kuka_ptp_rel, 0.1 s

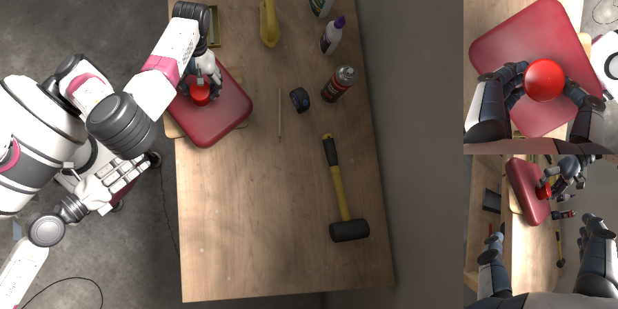R joints 138 25 86 135 -123 -24 76, 395 161 176, 6 91 -41, 31 37 88, 126, tips 0 -75 145, 23 74 147, 0 74 147, -23 74 147. L joints 154 -7 -87 131 63 -89 -71, 375 441 91, 29 -29 -91, -71 -71 0, 57, tips 0 41 145, 23 -28 146, 0 -33 146, -23 -26 146. Torso joints 91. Camera 654 243 1009, -10 12 -99, 76 65 0

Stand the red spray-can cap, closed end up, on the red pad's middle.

L: GRIP(42.2)
L: SET_thumb({thumb_x 0.0, thumb_y 9.1, thumb_z 1.7})
L: SET_index({index_x 0.0, index_y -4.9, index_z 1.6})
L: SET_middle({middle_x 0.0, middle_y -4.2, middle_z 0.9})
L: SET_ring({ring_x 0.0, ring_y -3.9, ring_z 1.9})
